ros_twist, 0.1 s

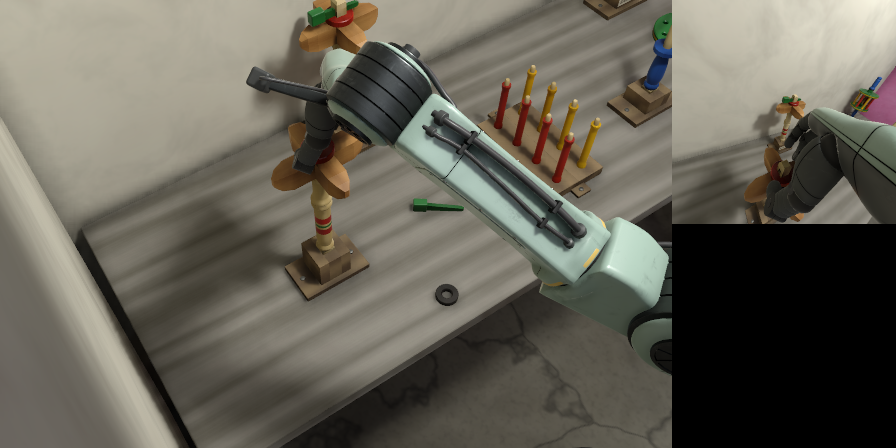R 574 170 296, 30 24 -92, 66 -75 2, 41, tips 23 17 139, 22 100 143, 7 53 106, -13 49 79. Camera 52 462 925, 51 -31 -81, -56 -83 -4

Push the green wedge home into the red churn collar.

twist: {linear: {x: 0.000, y: 0.000, z: 0.000}, angular: {x: 0.00, y: 0.00, z: 0.00}}
gripper: {position: 0.107}
thumb: {thumb_x: -0.025, thumb_y: -0.053, thumb_z: -0.006}
index: {index_x: 0.023, index_y: 0.024, index_z: 0.001}
middle: {middle_x: 0.013, middle_y: 0.250, middle_z: 0.030}
ring: {ring_x: 0.000, ring_y: 0.000, ring_z: 0.000}
